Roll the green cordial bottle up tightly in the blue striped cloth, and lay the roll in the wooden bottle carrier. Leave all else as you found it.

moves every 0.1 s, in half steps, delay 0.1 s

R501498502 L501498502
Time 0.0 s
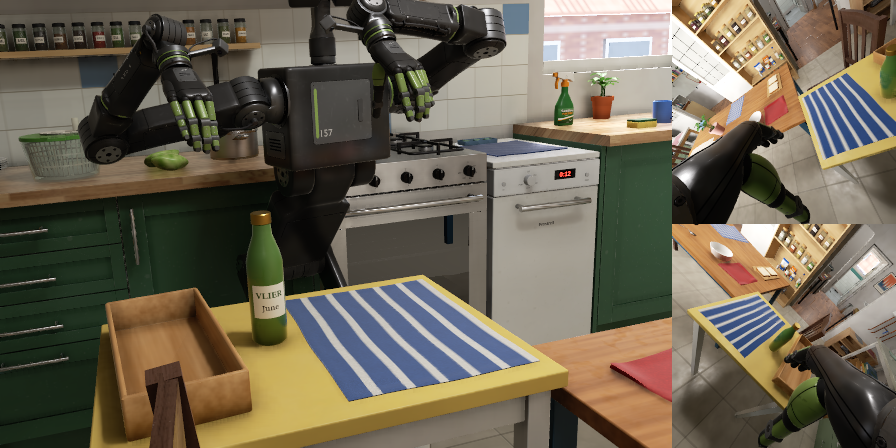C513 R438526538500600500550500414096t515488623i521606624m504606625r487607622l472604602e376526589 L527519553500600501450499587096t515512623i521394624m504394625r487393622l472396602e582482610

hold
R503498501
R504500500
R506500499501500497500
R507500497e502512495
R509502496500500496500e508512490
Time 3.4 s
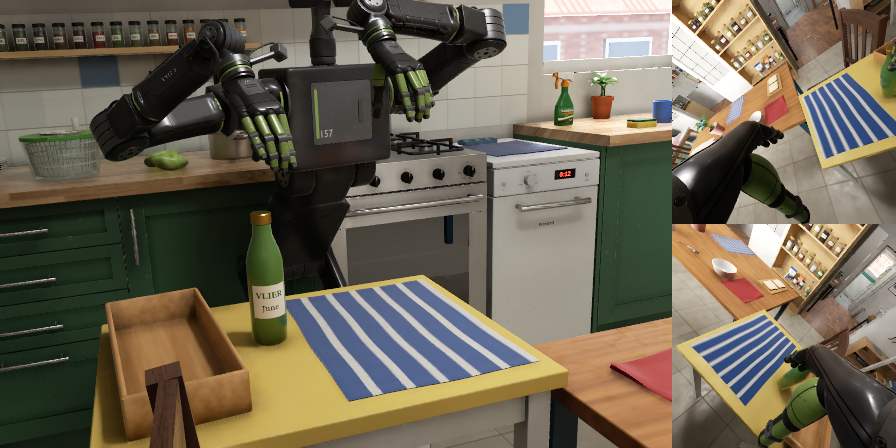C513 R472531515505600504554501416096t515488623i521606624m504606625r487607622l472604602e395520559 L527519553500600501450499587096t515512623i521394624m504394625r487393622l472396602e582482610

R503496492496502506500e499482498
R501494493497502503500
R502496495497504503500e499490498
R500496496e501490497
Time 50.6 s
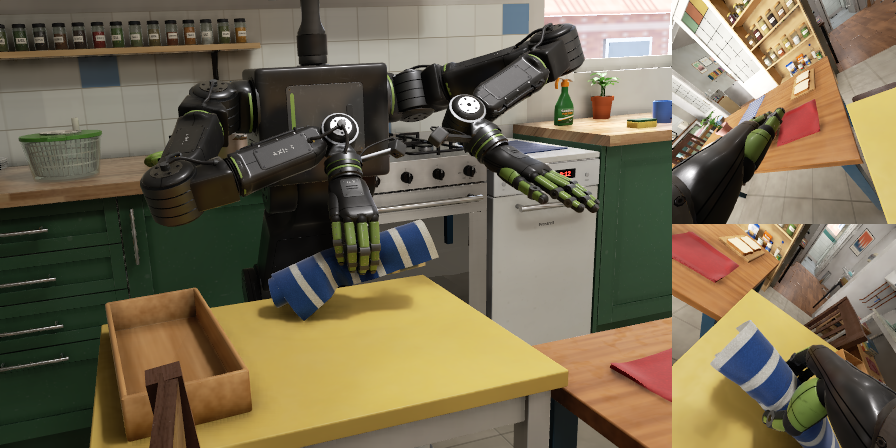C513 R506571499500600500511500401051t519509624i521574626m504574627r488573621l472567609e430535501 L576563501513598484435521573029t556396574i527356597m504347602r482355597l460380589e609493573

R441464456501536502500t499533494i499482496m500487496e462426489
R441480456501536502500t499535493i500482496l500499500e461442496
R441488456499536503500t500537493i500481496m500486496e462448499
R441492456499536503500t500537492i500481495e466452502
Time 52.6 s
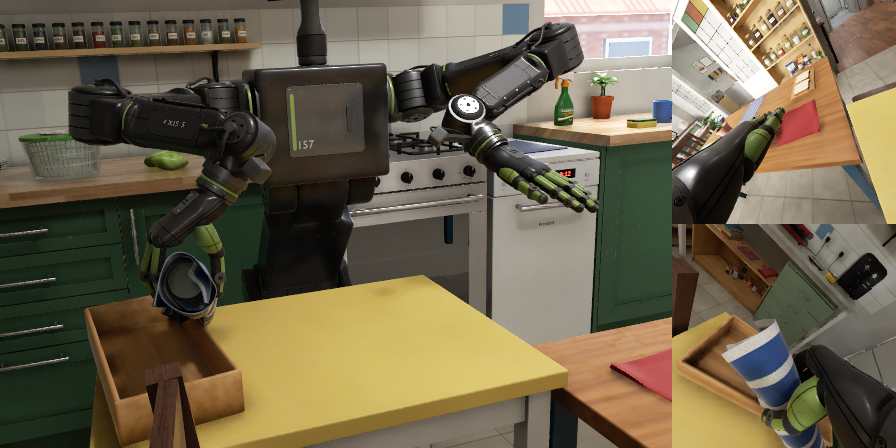C513 R445568451500600500408501461048t521509624i520573626m504573626r488571621l472566609e406510505 L576563501513598484435521573029t556396574i527356597m504347602r482355597l460380589e608493573

Ri500483496
R498496501t497534494r500497499
Rt497533494r500496499
hold
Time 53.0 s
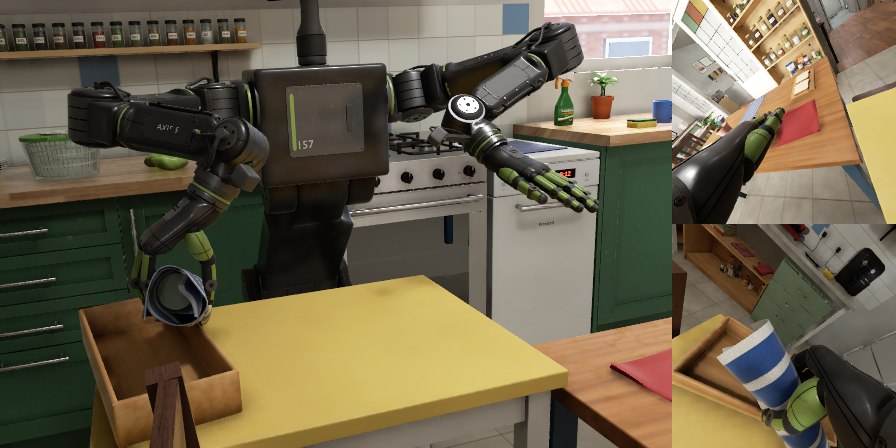C513 R443569450500600500407500463048t521510624i520573626m504572626r488570621l472566609e406510505 L576563501513598484435521573029t556396574i527356597m504347602r482355597l460380589e608493573

Rr500497499
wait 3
Rt497535493i500482496m500488497
Rt499549485i500474492m501485495r501495499
Rt500551483i500473491m501484494
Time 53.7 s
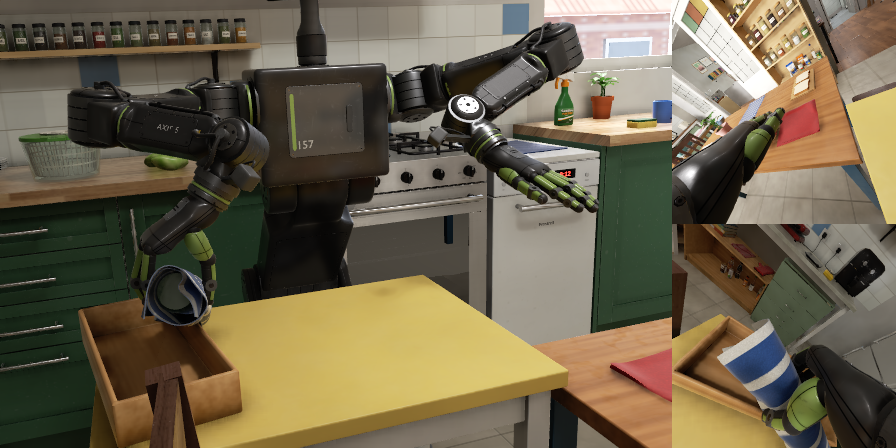C513 R443569450500600500407500463048t521510624i520573626m503572626r487570621l472566609e406510505 L576563501513598484435521573029t556396574i527356597m504347602r482355597l460380589e608493573

R501496502501500502500t500551483
R503496503503500503500i500472491m501483494
R508494503508498503500t499551483l500499500
R511492504512498503500t499552482i500471491m501482494
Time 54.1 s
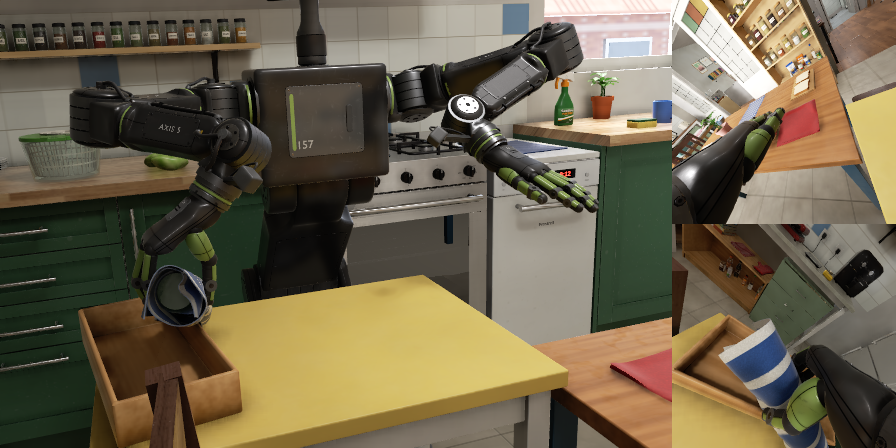C513 R444569450498600503407500462047t521511624i520573626m504573626r488571622l472566609e408510504 L576563501513598484435521573029t556396574i527356597m504347602r482355597l460380589e608493573

R511490504517500503500t499551483l500498500e530486489
R509490505520500504500t499550483e536474488
R506488504522500505500t499549484i499472491e541472488
R503490503525500506500t499548485i499473492e543480489
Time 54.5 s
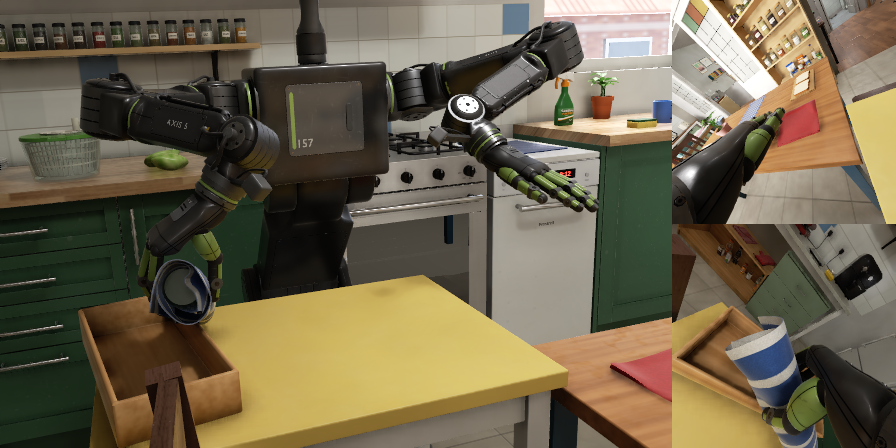C513 R446568451495598518407502462047t521511624i521572626m504574627r488572622l472564609e414506502 L576563501513598484435521573029t556396574i527356597m504347602r482355597l460380589e608493572

R501488502527500507500t499547486i499474492e548482489
R501490502527500507500t498546486m500482494e552486490
R503490501527500507500e551496492
R501492502525500506500e547506492
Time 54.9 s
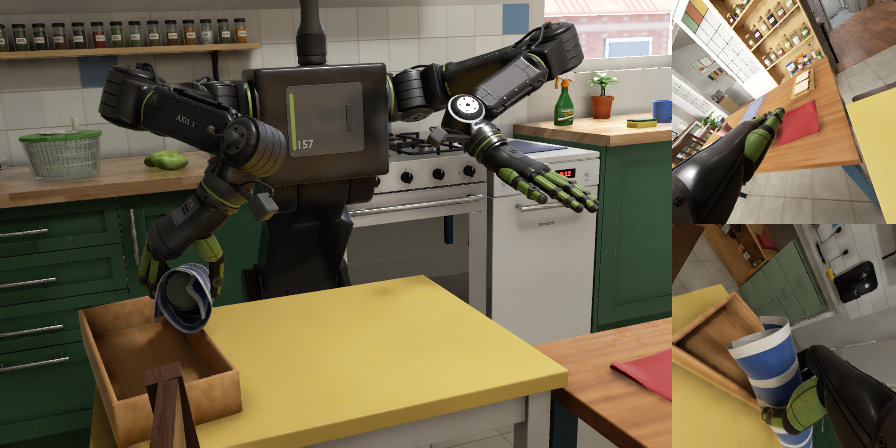C513 R446567452491593535407505463047t522511624i521572626m504574627r488572622l472564609e422504500 L576563501513598484435521573029t556396574i527356597m504347602r482355597l460380589e608493572

R499494503518500505500
R499494503512500503500t498545487i499475493
R499494503508500503500
hold
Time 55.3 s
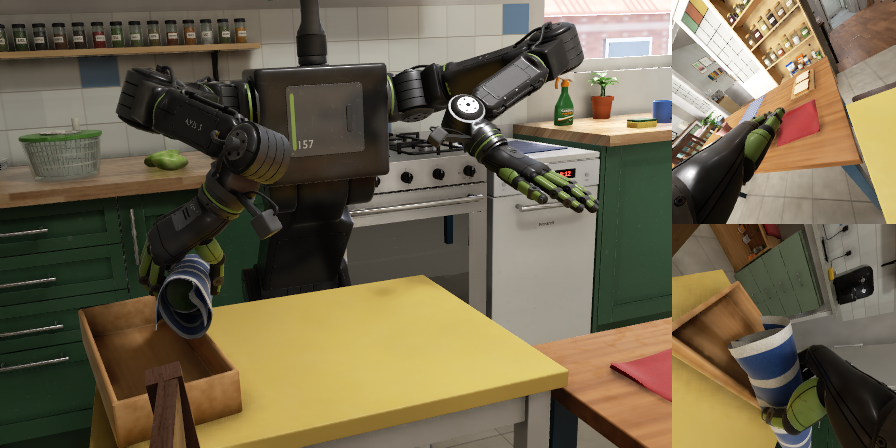C513 R446566452488588547407506464047t522511624i520572626m503574627r488571622l472564609e430505499 L576563501513598484435521573029t556396574i527356597m504347602r482355597l460380589e609493573

hold
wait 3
R502494504
hold
hold
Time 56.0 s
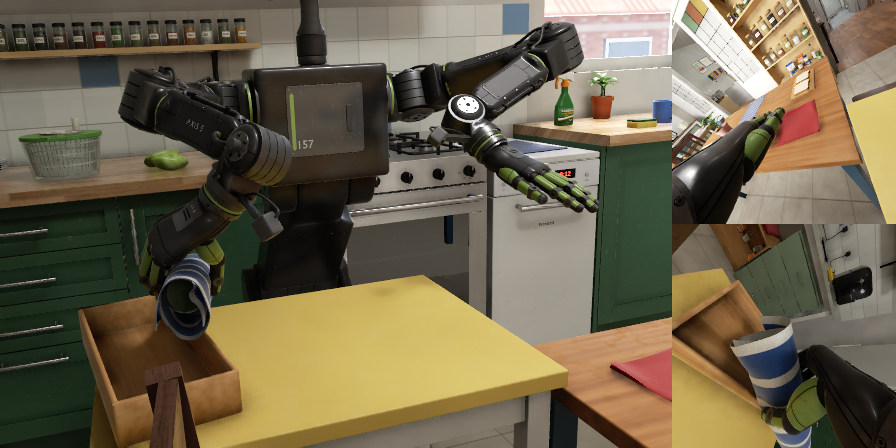C513 R446566452487588547407506464047t522511624i520572626m503574627r488571622l472564609e430505499 L576563501513598484435521573029t556396574i527356597m504347602r482355597l460380589e609493573

hold
R499488503
R499480503502498499500e505486502
R499470503502496499500e506474504
R497466499500492500500e503476503
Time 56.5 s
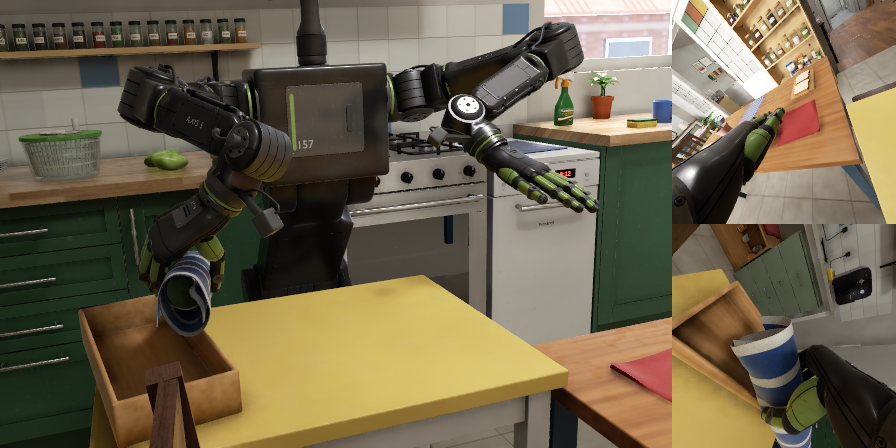C513 R446564452487587547407506463047t522511624i520572626m503574627r488571622l472564609e430504499 L576563501513598484435521573029t556396574i527356597m504347602r482355597l460380589e609493573

R491470491500488500500e498484505
R484480483500484500500e497490503
R477490478500480500500
R474498477500478500500
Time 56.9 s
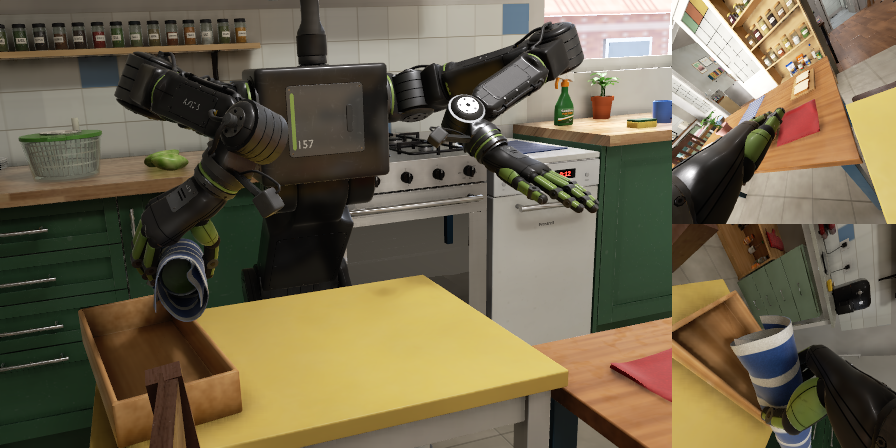C513 R443559449482588545412506454047t522511624i520572626m503574627r488571622l472564609e428499500 L576563501513598484435521573029t556396574i527356597m504347602r482355597l460380589e608493573

R476506480500480500500
R481512487500484500500
R489512494500490500500
R493506499500494500500
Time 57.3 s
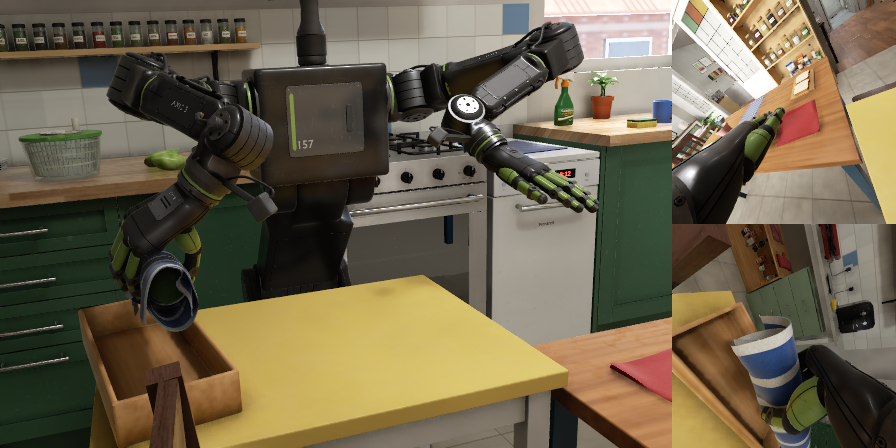C513 R439561445477588542418506443047t523511624i520572626m503574627r488571622l472564609e426500500 L576563501513598484435521573029t556396574i527356597m504347602r482355597l460380589e608493573

R496500502
hold
R501496502
hold
hold
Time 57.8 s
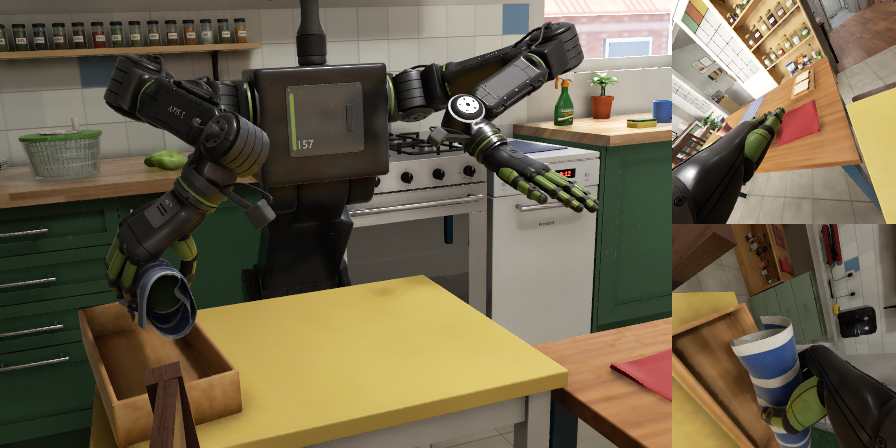C513 R438563444476588542420506441047t522511624i520572626m503574627r488571622l472564609e425500500 L576563501513598484435521573029t556396574i527356597m504347602r482355597l460380589e609493573

hold
R501500502503500501500
R501510502
R502524504505502502500
R502532504508502503500
